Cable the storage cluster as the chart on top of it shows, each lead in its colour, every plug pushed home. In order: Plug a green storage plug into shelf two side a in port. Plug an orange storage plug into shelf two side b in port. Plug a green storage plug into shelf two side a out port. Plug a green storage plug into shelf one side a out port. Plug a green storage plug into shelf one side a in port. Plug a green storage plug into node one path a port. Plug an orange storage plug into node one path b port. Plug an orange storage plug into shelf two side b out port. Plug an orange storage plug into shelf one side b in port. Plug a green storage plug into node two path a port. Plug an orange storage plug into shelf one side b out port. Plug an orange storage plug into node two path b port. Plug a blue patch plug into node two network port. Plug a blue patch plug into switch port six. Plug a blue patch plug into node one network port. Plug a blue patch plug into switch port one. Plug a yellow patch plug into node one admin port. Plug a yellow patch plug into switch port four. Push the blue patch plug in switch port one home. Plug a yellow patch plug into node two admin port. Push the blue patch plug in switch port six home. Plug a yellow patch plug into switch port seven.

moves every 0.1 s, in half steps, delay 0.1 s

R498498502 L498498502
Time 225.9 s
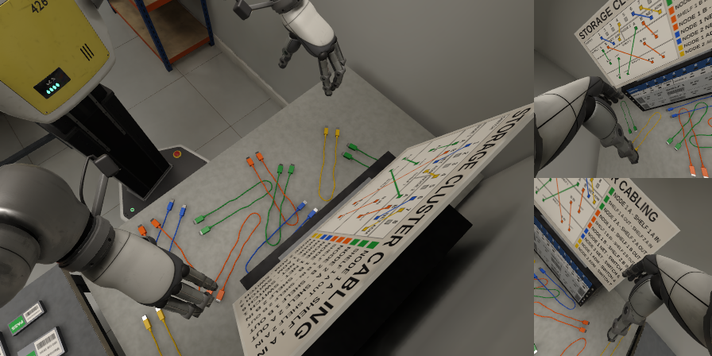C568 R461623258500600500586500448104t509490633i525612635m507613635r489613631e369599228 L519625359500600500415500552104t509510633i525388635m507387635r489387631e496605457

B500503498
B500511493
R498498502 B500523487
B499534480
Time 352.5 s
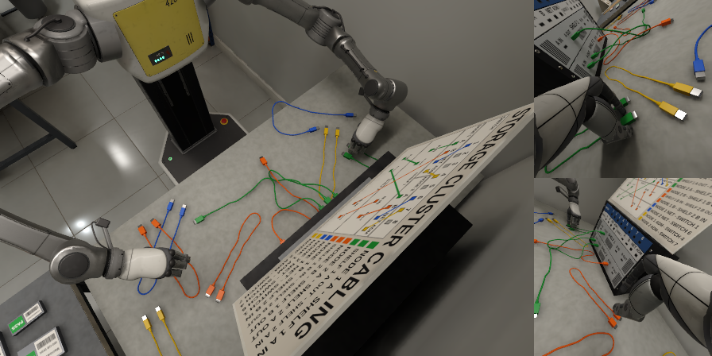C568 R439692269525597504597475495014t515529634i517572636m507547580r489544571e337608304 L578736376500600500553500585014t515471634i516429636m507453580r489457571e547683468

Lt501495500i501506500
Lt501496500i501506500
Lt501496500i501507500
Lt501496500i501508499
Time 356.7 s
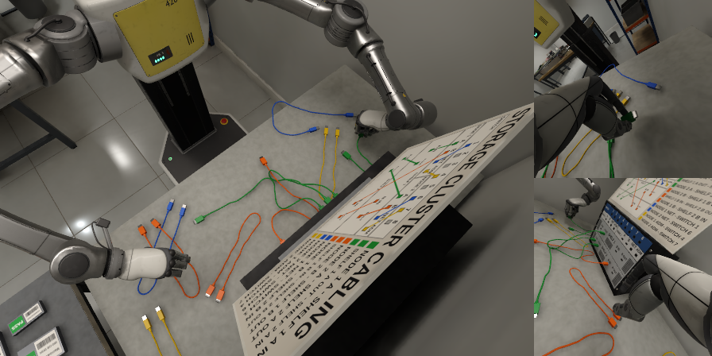C568 R439692269525597504597475495014t515529634i517572636m507547580r489544571e337607304 L584724383500600500583500445003t516463634i519435636m507451568r489453560e555651434

L502538506500518498500t507474490
L498540504t507474489
L498536502t507474489
L496532502t507474489
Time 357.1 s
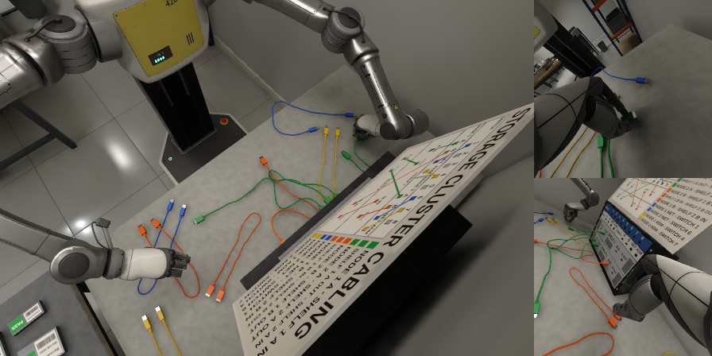C568 R440692269525597504597475495014t515529634i517572636m507547580r489544571e337607304 L585732384500600500577500436003t516463634i519435636m507451568r489453560e552653430

L498518504t507474489
Lt507474490
Lt507474490
Lt508474490
Lt508474489
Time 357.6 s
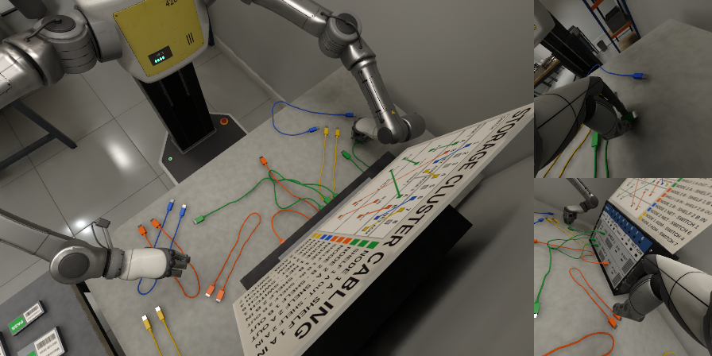C568 R439692269525597504597475495014t515529634i517572636m507547580r489544571e337607304 L585736384500600500577500436003t516463634i519435636m507451568r489453560e551656428

Lt508474489
Lt508474489
L496498504t508474489
Lt508474489
Lt509474489
Lt509474489
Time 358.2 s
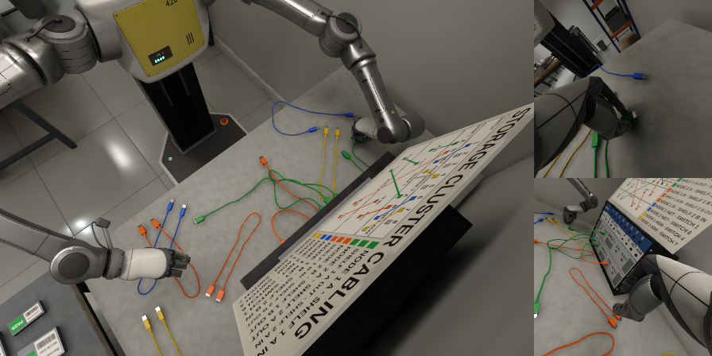C568 R439692269525597504597475495014t515529634i517572636m507547580r489544571e337607304 L585736384500600500577500436003t516462634i519435636m507451568r489453560e551656428

Lt509474489
Lt505487496i501514495
Lt500501500i500501500
Li500499500
hold
Lt500500499i500499500
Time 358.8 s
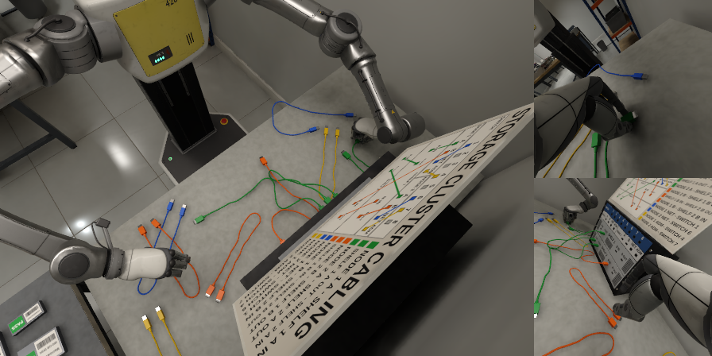C568 R439692269525597504597475495014t515529634i517572636m507547580r489544571e337607304 L585736384500600500577500436006t516465634i519434636m507451568r489453560e551656428

Li500499500
Lt500504500i500495500m500500501
Lt499507500i499493499m500501506r500502505
Lt499507501i498493499m500502508r500503507
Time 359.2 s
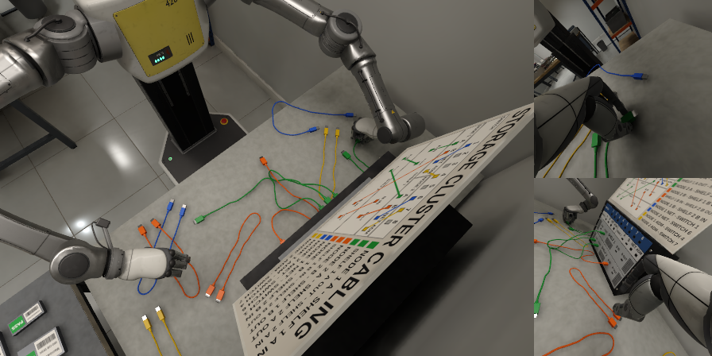C568 R439692269525597504597475495014t515529634i517572636m507547580r489544571e337607304 L584736384500600500577500436008t516466633i519432636m507451568r489453560e551656428

Lt500503501i498497499m500502508r500503507
L498486504i499501500m500500506r500501506
L498466504t500499500i499502500m500500505
L498448502m500500502r500500503
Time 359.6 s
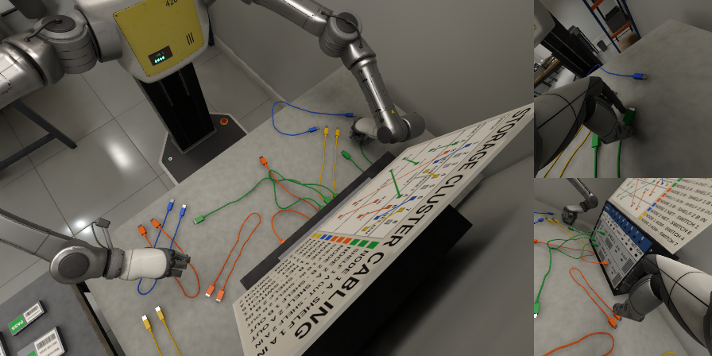C568 R439692269525597504597475495014t515529634i517572636m507547580r489544571e337607304 L584735384500600500577500436016t515472634i517426635m507454577r489457568e551656429

L498436502500498500500m500500502
L496444500498494502500i500501500
L496466498498488504500e502480494
L496486498498484504500
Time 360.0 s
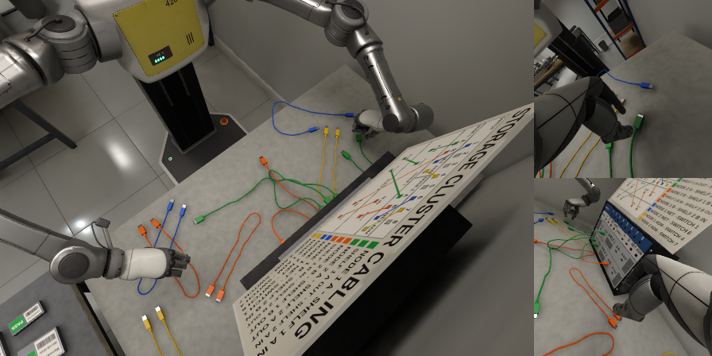C568 R439692269525597504597475495014t515529634i517572636m507547580r489544571e337607304 L584723384500600499578499438014t515471634i516427635m507453580r489457571e555650434

L496494496496482502500
L492498492494474502500
L486498488492462504500
L484498482490448504500
